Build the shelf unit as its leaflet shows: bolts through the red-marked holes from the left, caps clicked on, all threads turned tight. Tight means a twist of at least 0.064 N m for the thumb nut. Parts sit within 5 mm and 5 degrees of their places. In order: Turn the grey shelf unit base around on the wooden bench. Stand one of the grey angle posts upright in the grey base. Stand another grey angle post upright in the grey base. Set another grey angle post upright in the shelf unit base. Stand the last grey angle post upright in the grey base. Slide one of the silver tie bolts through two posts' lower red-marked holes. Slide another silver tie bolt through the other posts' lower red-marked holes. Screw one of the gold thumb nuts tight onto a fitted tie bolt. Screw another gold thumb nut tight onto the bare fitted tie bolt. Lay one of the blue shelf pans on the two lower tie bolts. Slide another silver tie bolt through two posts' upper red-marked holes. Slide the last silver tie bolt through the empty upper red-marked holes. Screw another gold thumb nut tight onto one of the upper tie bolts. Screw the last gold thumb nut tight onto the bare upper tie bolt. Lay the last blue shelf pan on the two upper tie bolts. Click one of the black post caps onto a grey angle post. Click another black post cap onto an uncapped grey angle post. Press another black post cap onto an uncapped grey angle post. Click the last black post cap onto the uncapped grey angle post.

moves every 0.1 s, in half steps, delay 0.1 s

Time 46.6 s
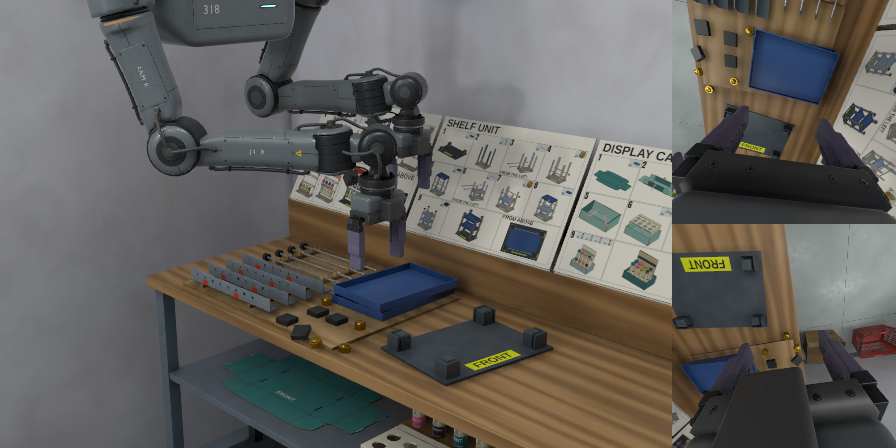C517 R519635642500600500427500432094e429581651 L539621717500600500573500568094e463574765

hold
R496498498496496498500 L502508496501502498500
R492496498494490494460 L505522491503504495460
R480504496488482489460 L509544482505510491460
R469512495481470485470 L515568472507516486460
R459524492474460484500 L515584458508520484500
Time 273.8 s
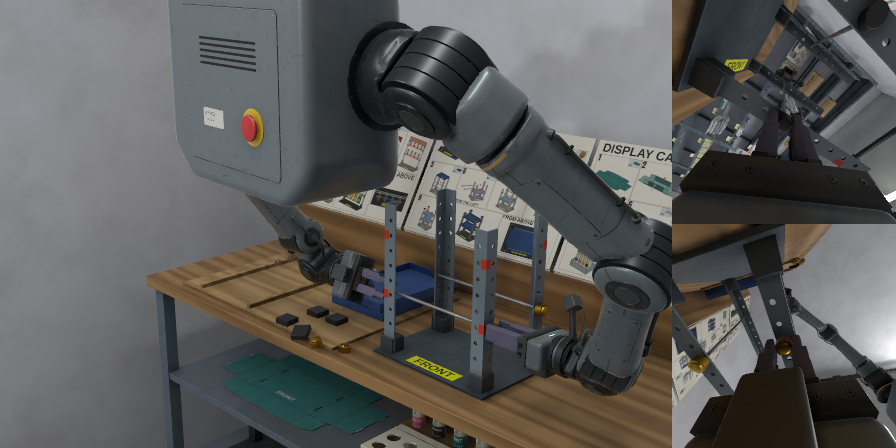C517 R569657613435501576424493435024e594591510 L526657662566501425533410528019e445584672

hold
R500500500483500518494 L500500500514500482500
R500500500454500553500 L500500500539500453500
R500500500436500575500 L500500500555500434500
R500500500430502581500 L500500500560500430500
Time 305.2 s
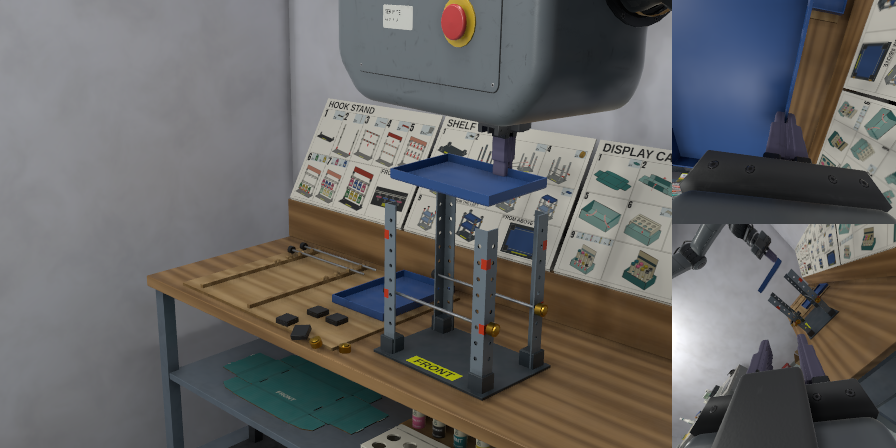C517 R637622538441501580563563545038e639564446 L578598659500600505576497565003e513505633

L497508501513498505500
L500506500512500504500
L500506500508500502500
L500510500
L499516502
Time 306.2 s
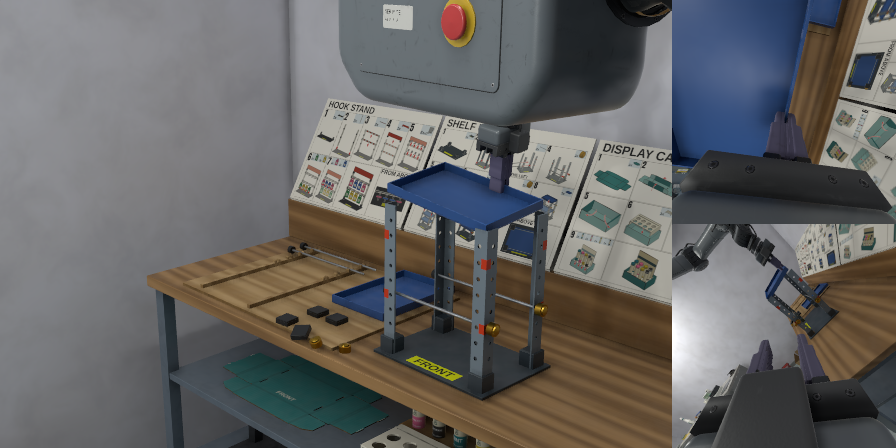C517 R637622538441501580563563545038e639564446 L576606658498599516575491566003e513507632

L509516500
L517514502
L514514503
L504518500
L495516497
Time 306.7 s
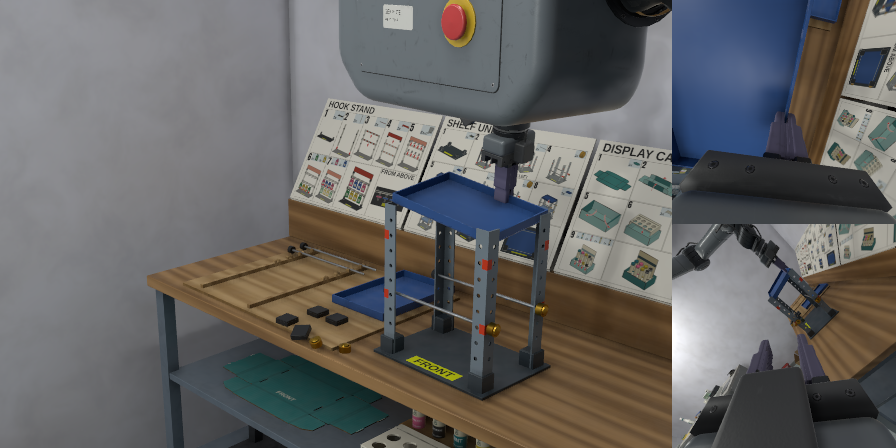C517 R637622538441501580563563545038e639564446 L579611659498599516575491565003e516510632

L491514495
L495514497
L498518499
L500516500493500501500
L499512502487500500500
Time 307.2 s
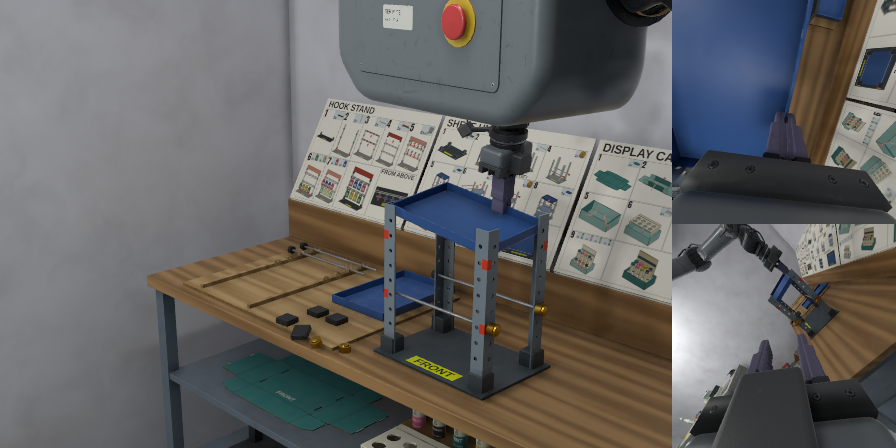C517 R637622538441501580563563545038e639564446 L577616658498599515575491565003e516512632

L500508504486500501500
L499508502486500501500
L499510502484502501500
L498508504487502500500
L499502502493500501500
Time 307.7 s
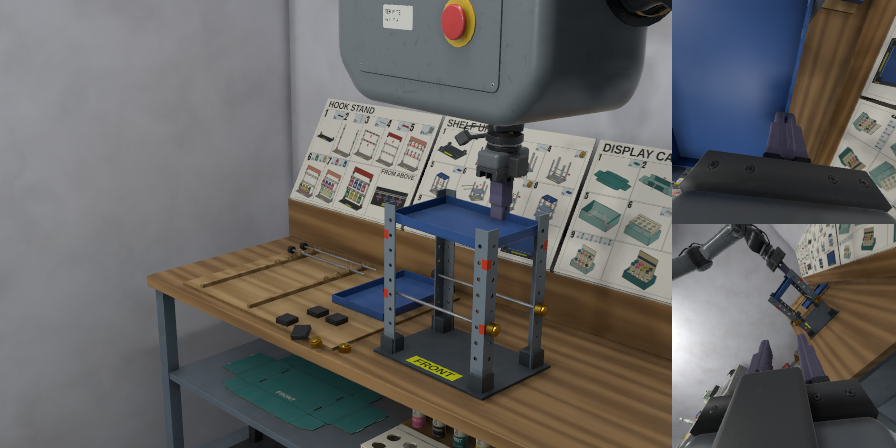C517 R637622538441501581563563545038e639564446 L577619659499600501575500566003e520514632

L500500500
hold
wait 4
L499496502
hold
hold
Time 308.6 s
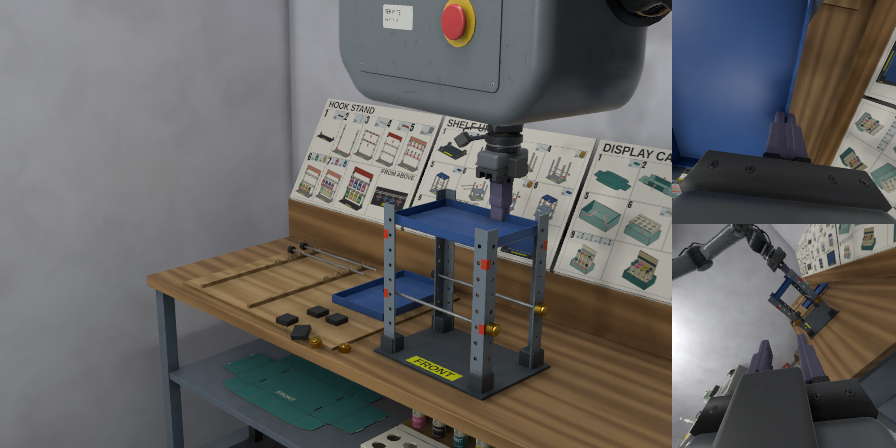C517 R637622538441501580563563545038e639564446 L577619659499600500575501566003e520514631

L500498500
hold
L500508500
L500524500
L501546498
L499564497e523528490
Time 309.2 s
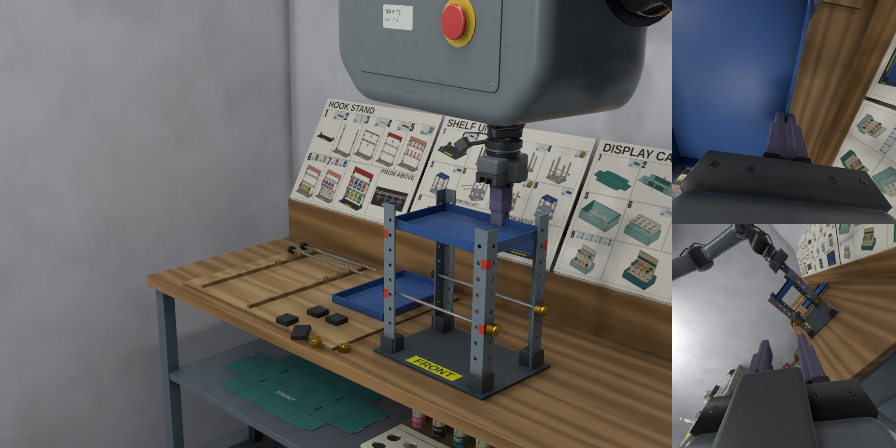C517 R637622538441501580563563545038e639564446 L577623659499600500575501566003e521516631

L498572499e533532488
L498574499499500502500
L500574500
L498572499
L498562499
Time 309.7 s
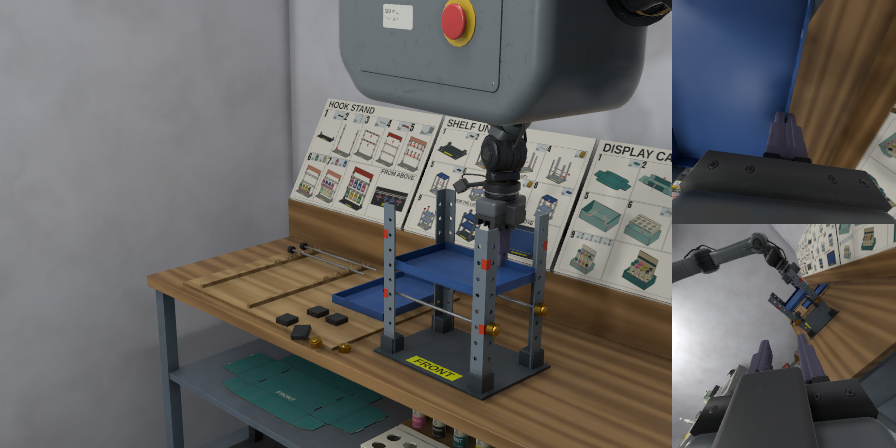C517 R637622538441501580563563545038e639564446 L577646659499600499575501566003e532529626

L500544500
L500528500
L500516500
L498510499
hold
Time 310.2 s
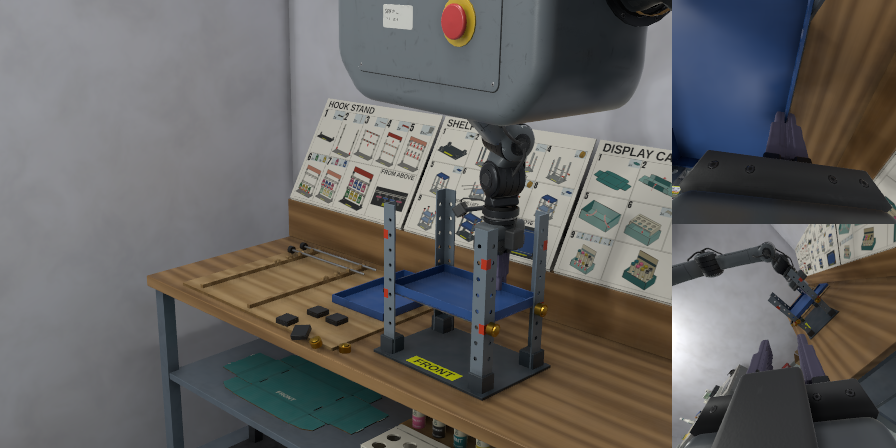C517 R637622538441501580563563545038e639564446 L577655658499600499575501566003e536535622

hold
hold
L497502501500500500513
hold
hold
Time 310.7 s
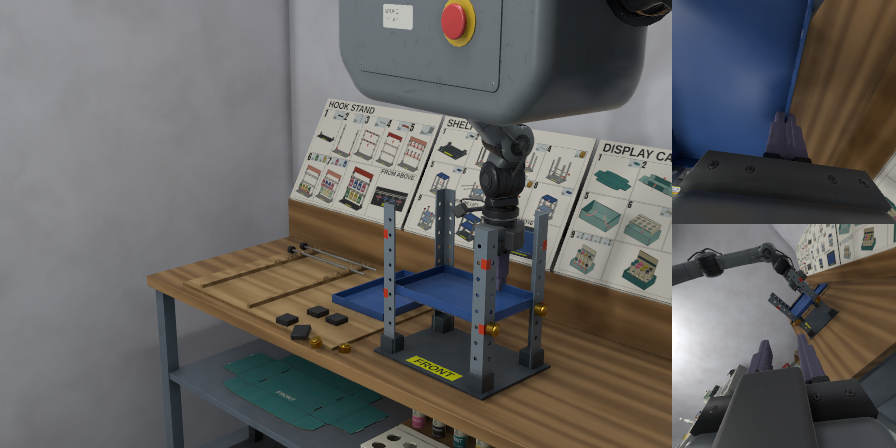C517 R637622539441501580563563545038e639564446 L577655659499600500575501566003e536535622

hold
L501500498
hold
L500490500
L500476500
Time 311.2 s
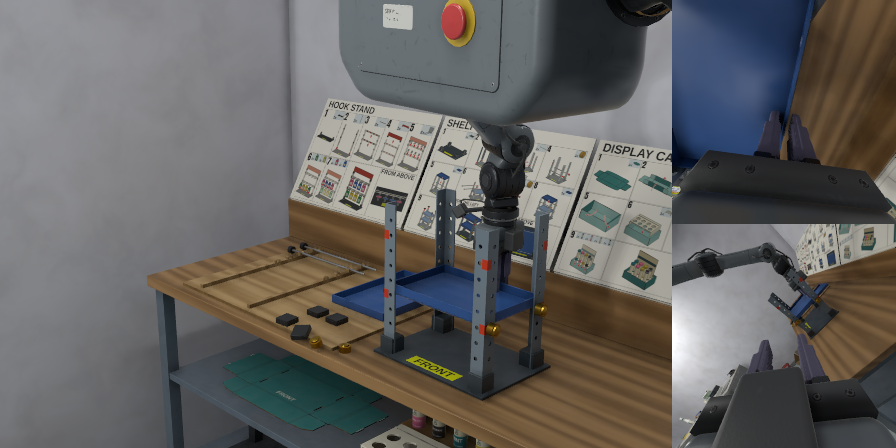C517 R637622538441501580563563545038e639564446 L577655658499600499575501566016e537535622

L501456503
L502440501
L500420500
L500400500
L499386502e456432524
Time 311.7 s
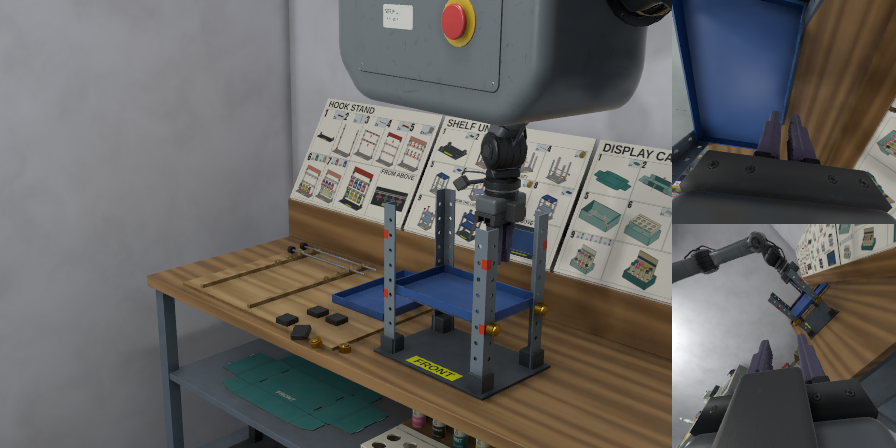C517 R637622538441501580563563545038e639564446 L577638658499600500575501566016e529526628

L500382500e458432519
L498384499e466442514
L500390500
L502408501
L500436500
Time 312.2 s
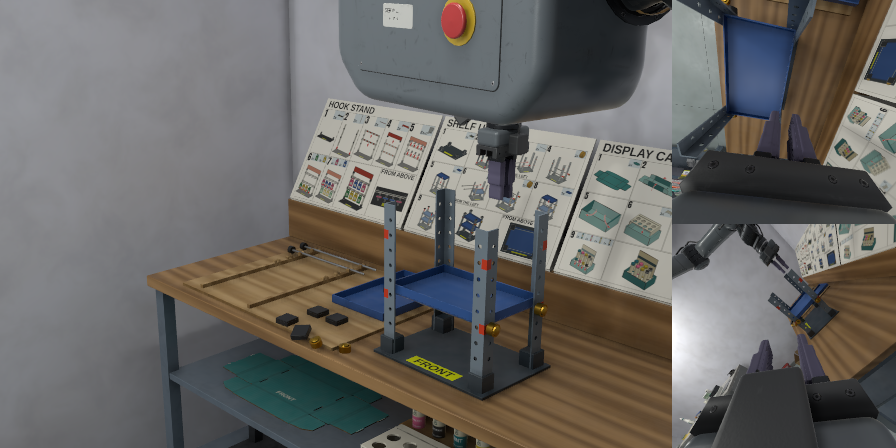C517 R637622539441501580563563545038e639564447 L577604659499600500575501566016e516507633

L498464499
hold
L501498498
hold
hold
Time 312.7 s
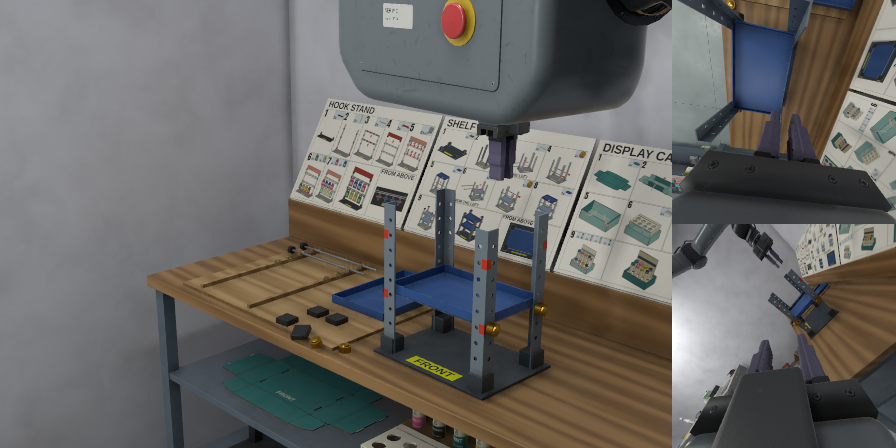C517 R637622538441501580563563545038e639564447 L577600658499600499575501566016e515505633

hold
R497484501498500499500 L506502485
R494466499494500499492 L512504468497500501500
R484452492486502501500 L517504450
R474440489479506505500 L522504441496500500500
R463438485472510510500e430530409 L522506437495500502500
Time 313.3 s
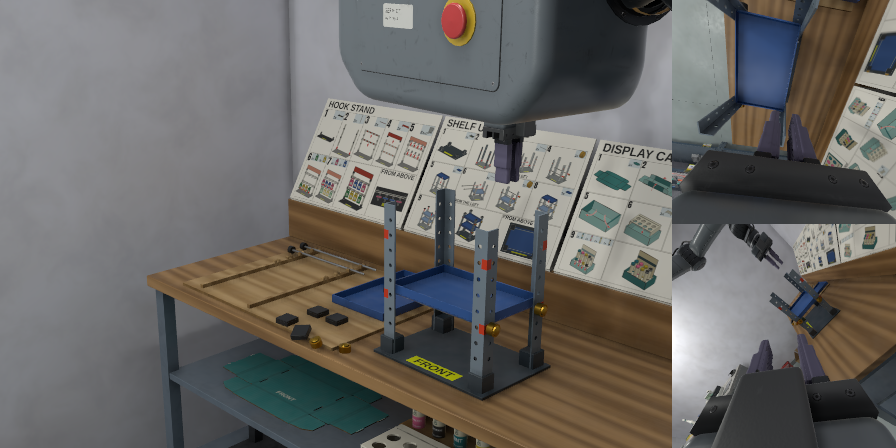C517 R635615538441505581563566541038e635567436 L580600652499600498575502566016e516506633

R449440482467514514500 L525506432495500502500e522504500
R434446479462518516500 L527504428495500502500e525502500
R423458475458522519500 L529504420495500502500e528498499
R416468476457526522500 L531506415495502502500e535486498
R416482478458526523500 L532506413495502502500e547482497
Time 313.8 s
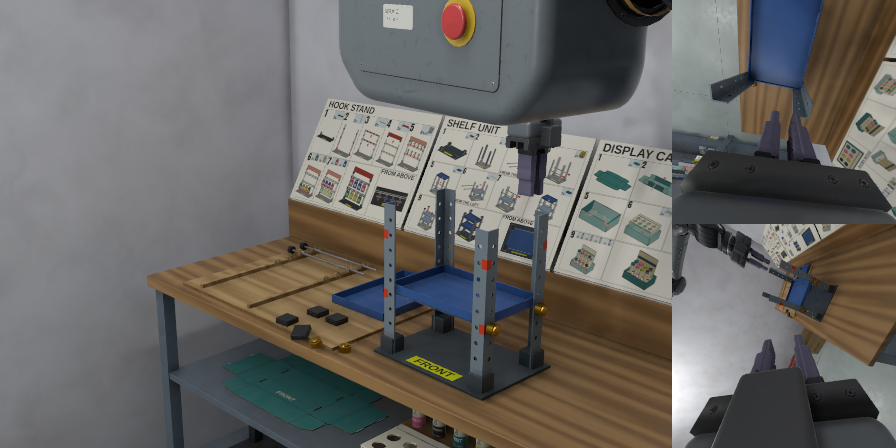C517 R620601533452527583556582506030e614572413 L587602632497600493575507566016e521507632

R429492485462524521500 L531504415494500503500e544492494
R449498489471518516500 L530504417492500503500e542506493
R469502495483512511500 L529506420e540510492
R484502496491506504500 L521506439496500500500
R494500499497502501500 L514502460497500501500
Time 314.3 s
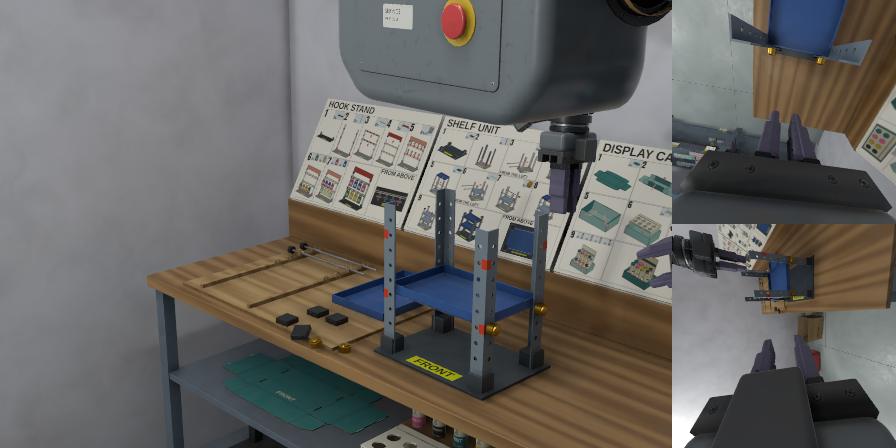C517 R603598529462545581539587470030e602572404 L596603609495599488576511565016e533506631

L509500480
hold
hold
hold
hold
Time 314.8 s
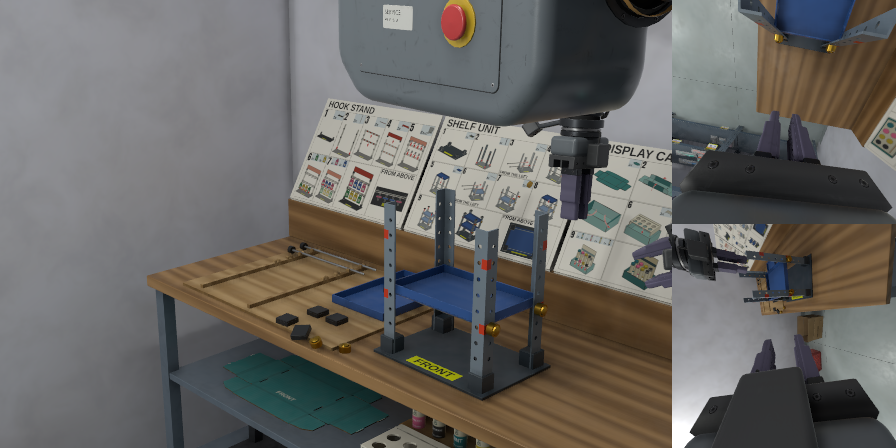C517 R602598528463546580539587468030e601572404 L597603603495599487575512564016e536507630

B501503500
B502507500
B503512500
B504516501
B506520501
B507525501
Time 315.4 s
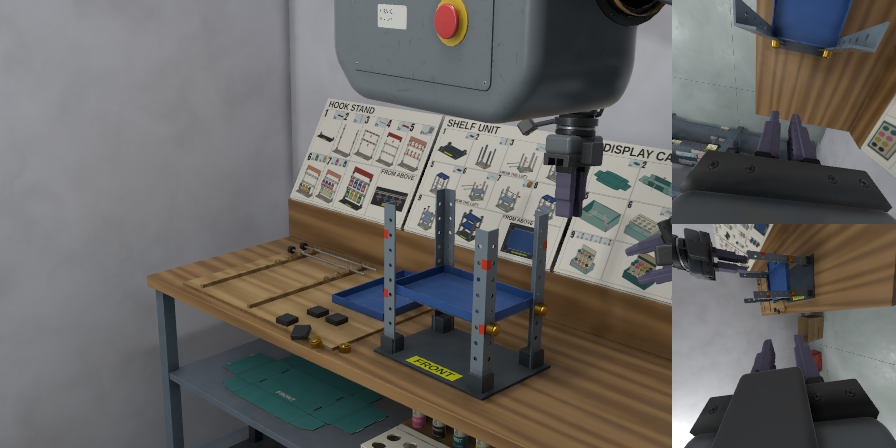C517 R601598533463546580539587468030e600572409 L596604608495599487575512564016e535507635

B508530501
B509534501
B511537501
B512541502
B513545502
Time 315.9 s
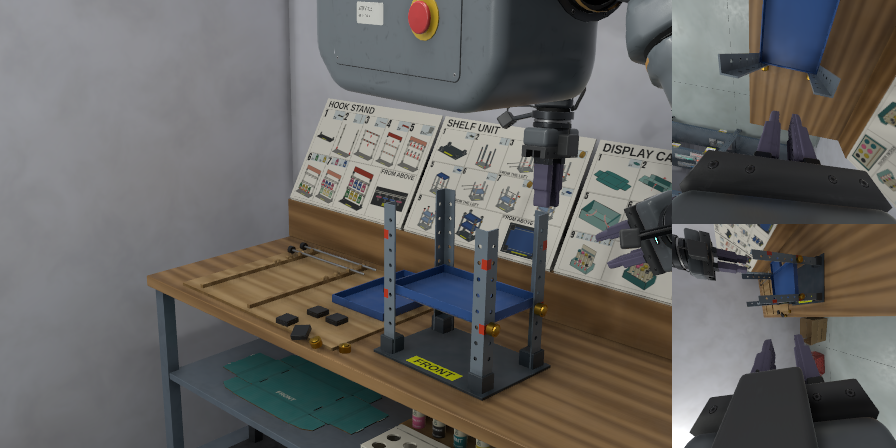C517 R595598553462546580539587468030e593572431 L589604627495599487575512565016e527507656

B513549502
B514552501
B515555502
B516558502
B517560502
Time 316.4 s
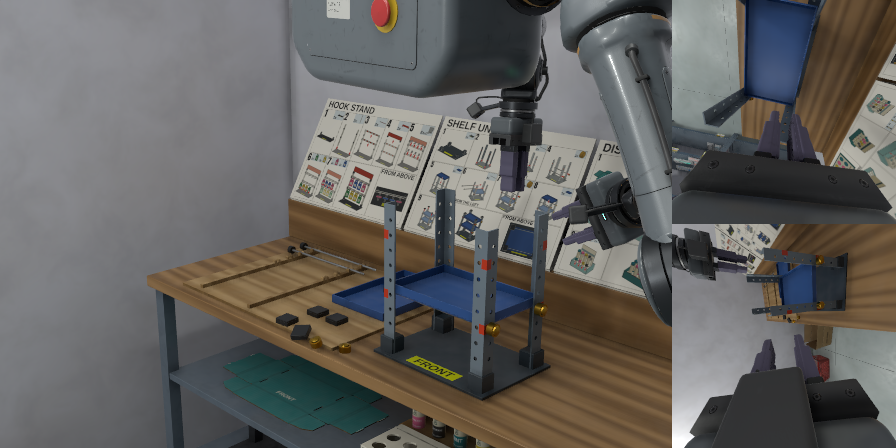C517 R585598581462546580539587469030e584572460 L579603656495599487575512565016e516507685

B518563502
B518565502
B519566502
R500500500 B519567503
B519569503
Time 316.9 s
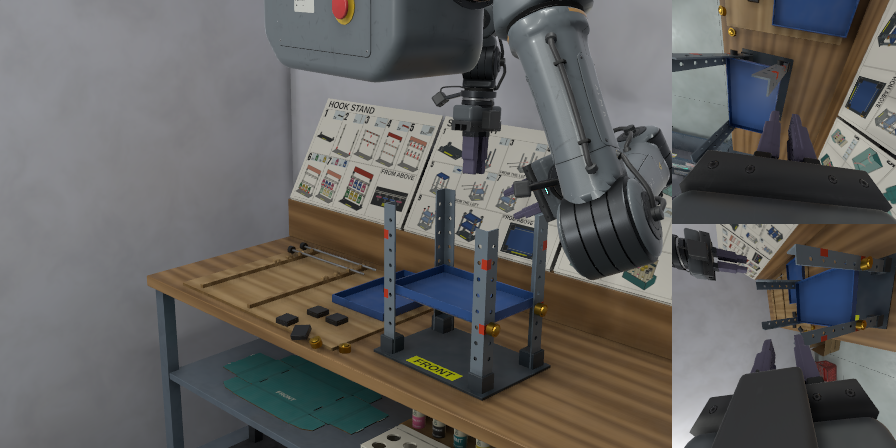C517 R573598613461546580539587469030e575572489 L567603688495599487574512566016e505507714

B519570503
B519570502
B520570502
B520570502
B519570503
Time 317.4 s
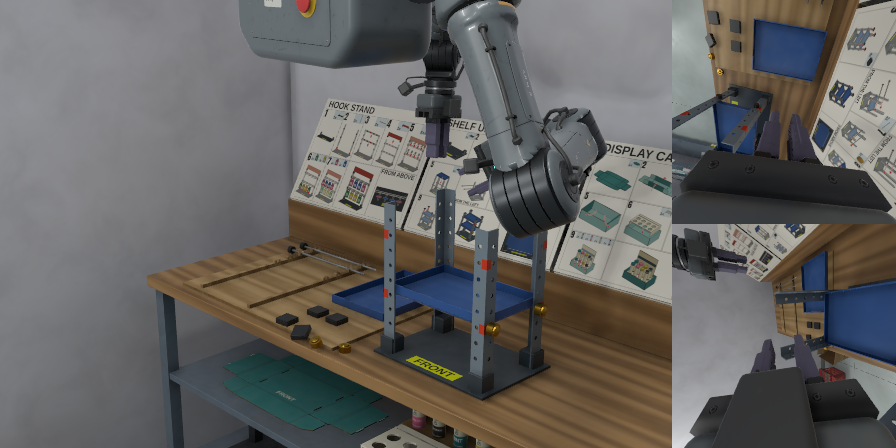C517 R558598656460546579540587469030e560572536 L551604731495599487573512567016e488507759

B519569503
B519568502
B519567502
B518565502
B517563502
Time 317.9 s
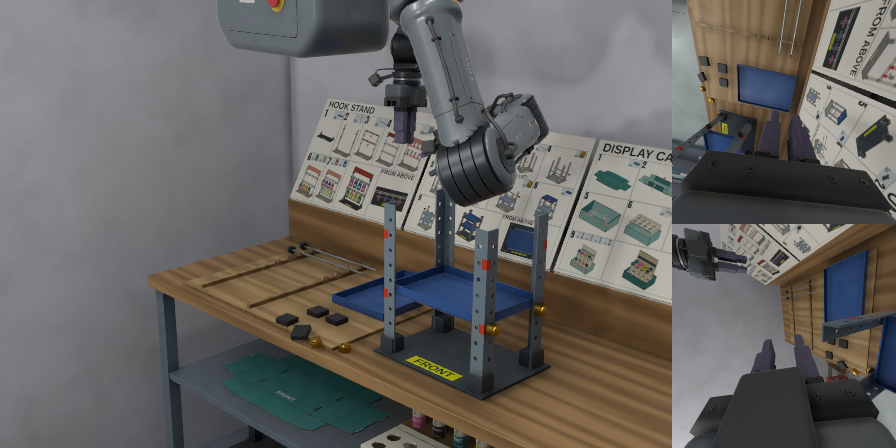C517 R544598694459546579540587470030e547572573 L536603769495599487573512567016e473507796

B517561502
B516558503
B516555502
B515553502
B514550502
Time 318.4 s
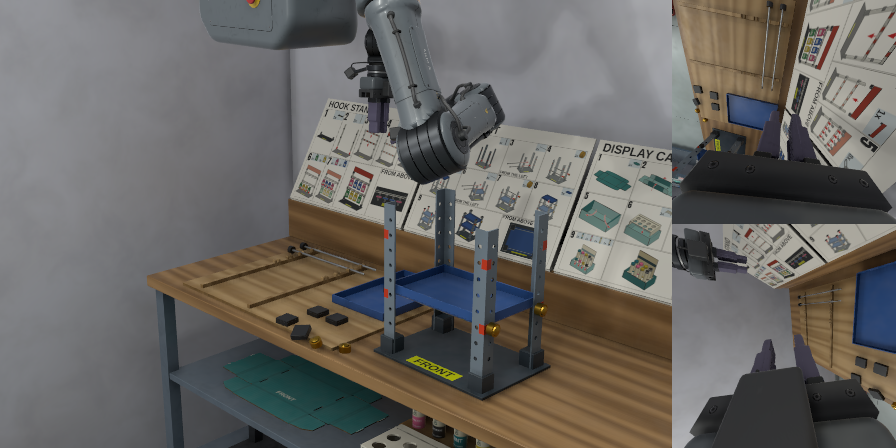C517 R533598723459546579540587470030e538572599 L525603798495599487572512568016e462507821

B513546502
B512542501
B510538501
B509534501
B509530501
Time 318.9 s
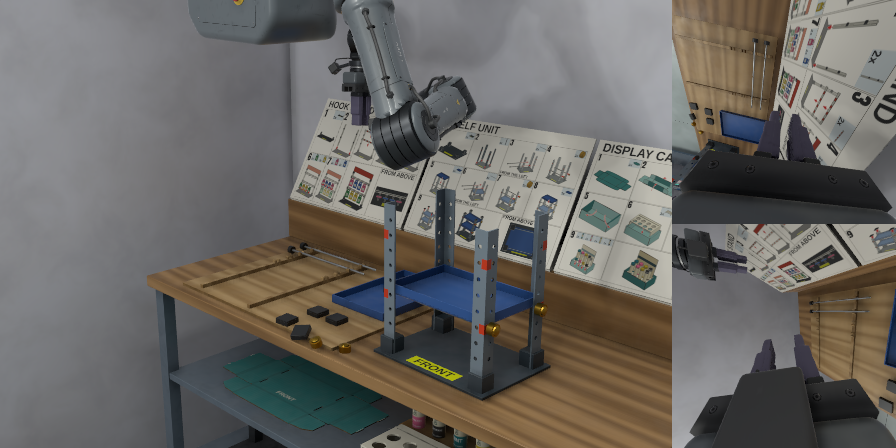C517 R523598750458546578540587470030e528572627 L514603824495599487572512568016e451507849

B508526501
B506522501
B504517501
B503512500
B502508500
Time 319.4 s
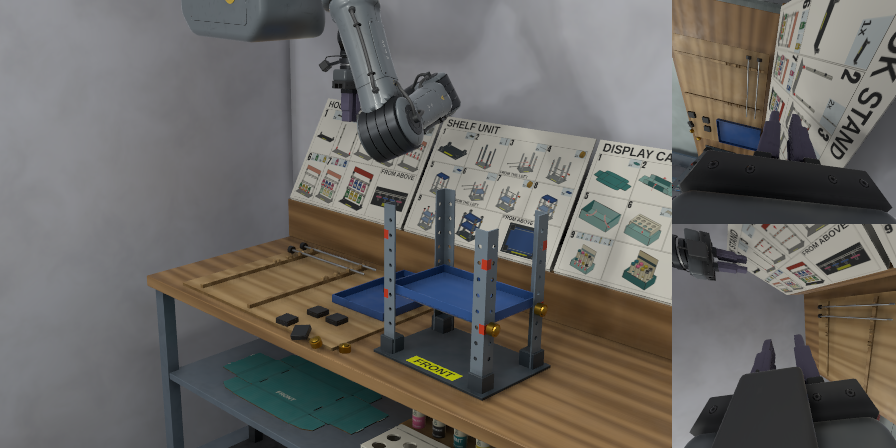C517 R518598761458546578540587471030e524572637 L509603836495599487572512569016e446507859

hold
hold
hold
Re506496497
Re521488491
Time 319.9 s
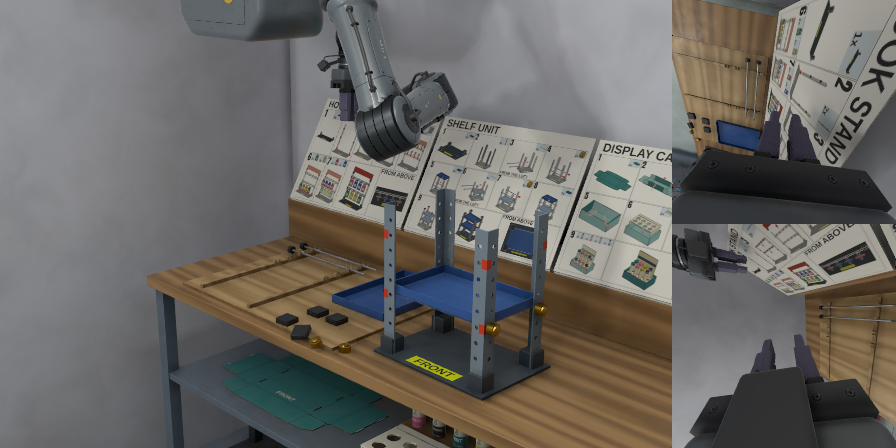C517 R518598763458546578540587470030e524571639 L508603838496599487572512569016e446507861

Re532484487
R498500499499502502500e529484488
R486502497491506504500e509492491
R469508495483512507500e488502498
R448518495472520515500
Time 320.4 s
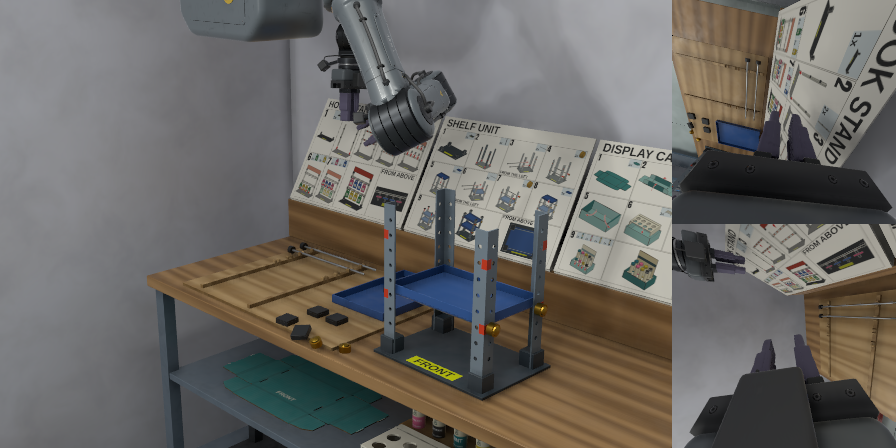C517 R517599763459548577539586467030e529569637 L508603838496599487572512569016e446507861

R436528493460528520500
R434536497456534520500
R436546502454538519500
R442556508454538519500e434534549
R448564513454538519500e424534562
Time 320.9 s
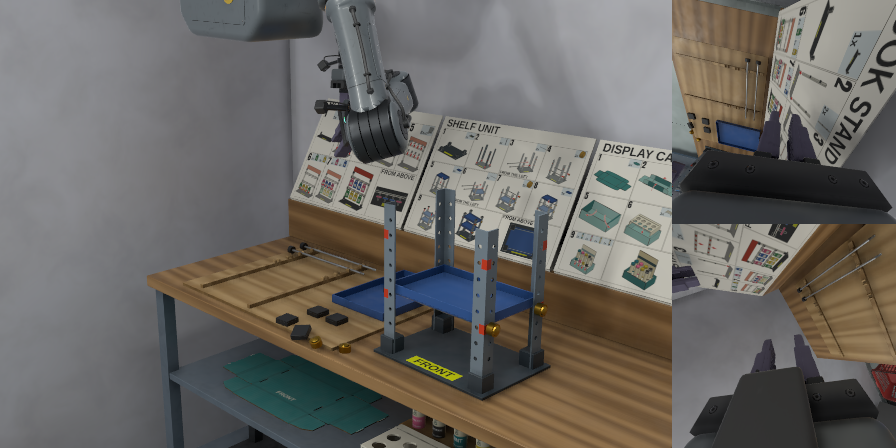C517 R498609762471571564506568427030e513576644 L508603838495599487572512569016e446507861

R457574521453540516500
R466584525453542511500
R476592533452542509500e463520575
R484600539454542505500e490520587
R498604546457542500500e515516596
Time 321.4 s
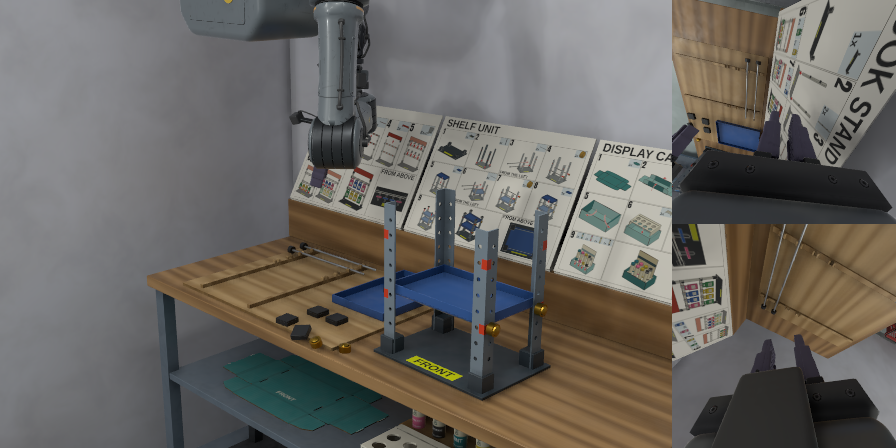C517 R488632770480591537466529411030e500583665 L508604838495599487572512569016e446507861

R509608548459540496500e526510604
R517610550463538492500e534500615
R520608547467538489500e529492617
R520602535473536488500e517484609
R516590522480530487500
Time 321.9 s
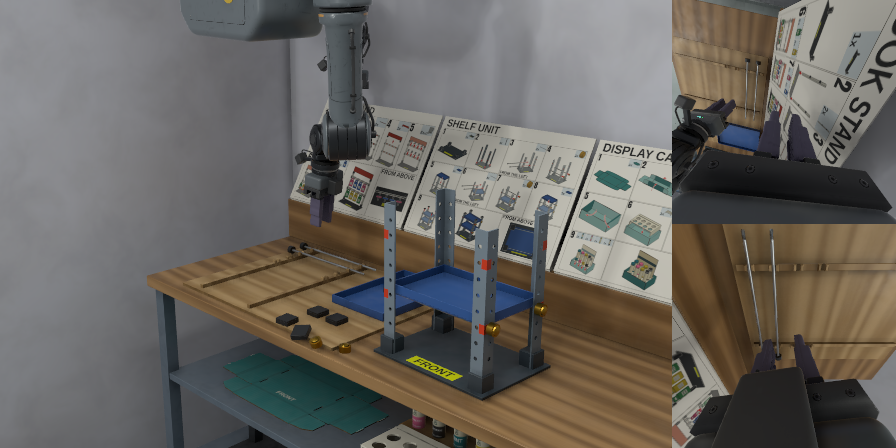C517 R492663783494600507434501425030e507583697 L508603838495599487572512569016e446507861

R511570508491516491500
R504546500
R501524498500500500500
hold
hold
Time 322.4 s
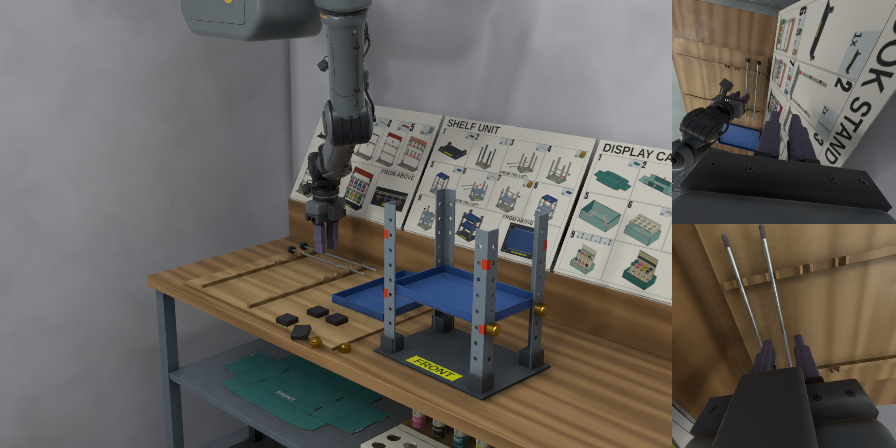C517 R493677784500600500427500432030e506580706 L508604838495599487572512569016e446507861

hold
hold
hold
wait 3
R503484495502500496500 L506500485498500499500
R509464491506500494500 L511500467495498497500
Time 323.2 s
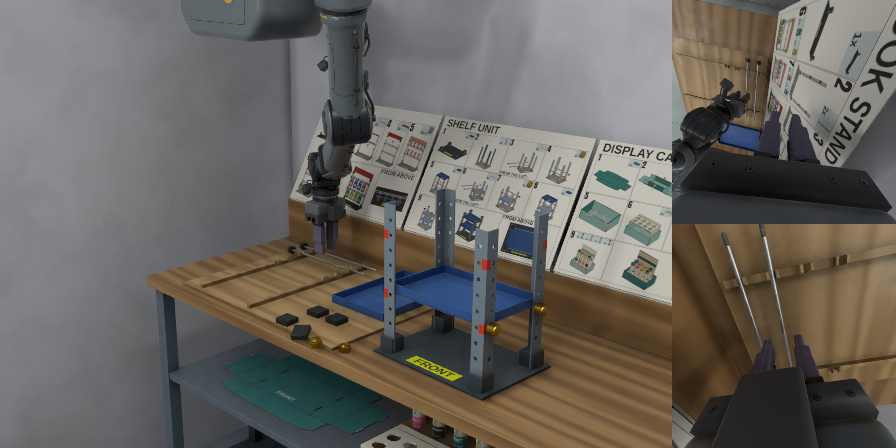C517 R493676785500600500427500432030e506580705 L508603838496599487572512569016e446507861

R522442480510498489500e516516431 L519500442490498497500
R529422470516496483500e526516412 L525498427488498496500
R528404468517496482500e542510416 L530498417488496496500
R523396474513496484500e551500441 L531498412487496495500
R505402496502498496500e519498481 L531498415487496495500
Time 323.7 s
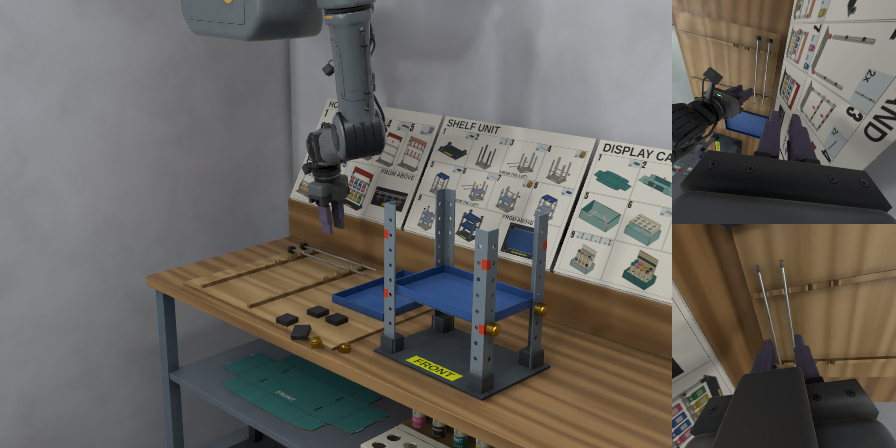C517 R499658779511599511429516431030e513584687 L514603821499598479570516569016e450510859

R482418517492502507500 L530498414486496497500
R473452529486504513500 L530498414484496496500
R475486525486502513500 L530498414485496494500
R485500512492502507500 L529498416487496495500
L528498422488498496500e531516485
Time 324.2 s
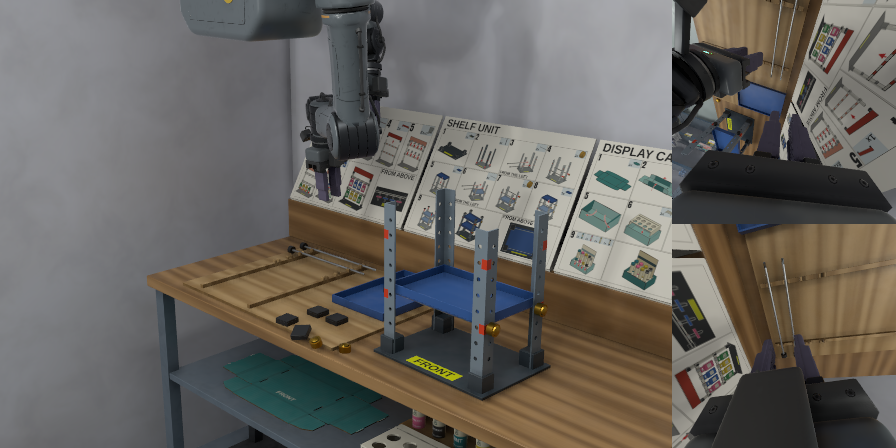C517 R495641782506600505428508431030e508584690 L523603797504594466569522569016e459516856

R502500501500500500500 L523498440491498495500
L514498460493498496500
L506500480
hold
L500500500
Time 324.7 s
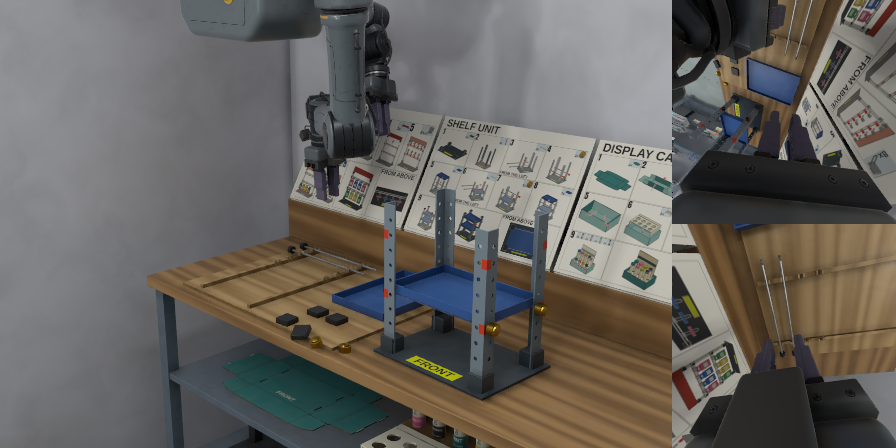C517 R495641783505600505428507431030e507584691 L528602783507591459568526569016e465520852

hold
hold
R501508498e498508499 L500508500e500506500
R500524500e498522499 L500524500e500522500
R498540499e498536499 L500540500e500538500
R500548500e498542499 L500548500e501546498
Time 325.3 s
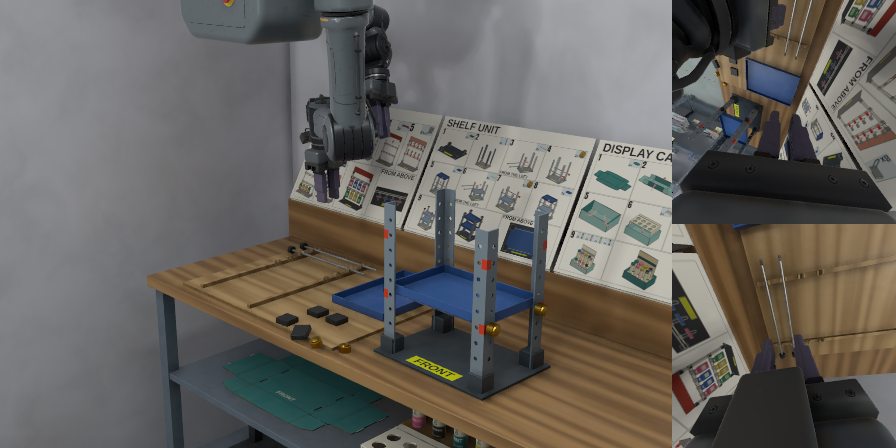C517 R495644783505600505428507431030e507586691 L528605783508591459568525569016e465522852

R500550500e498542499 L500550500e501546498
R500544500e498540499 L500546500e500542500
R500540500e498540499 L500540500e500540500
R500538500e498540499 L500538500e500540500
R500538500e500540500 L500538500e500540500
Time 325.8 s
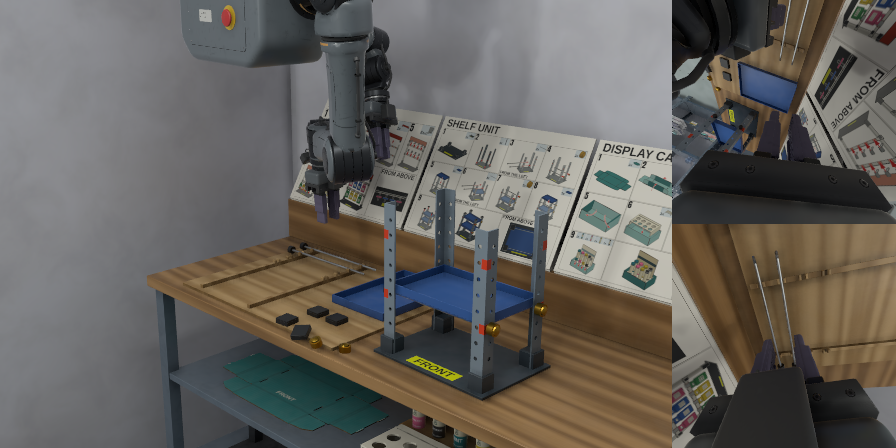C517 R495658782505600505428507431030e507600691 L528619783508591459568525569016e465536852

R500536500e501540498 L500536500e499538502
R500526500e501540498 L500524500e499532502
L500510500
hold
hold
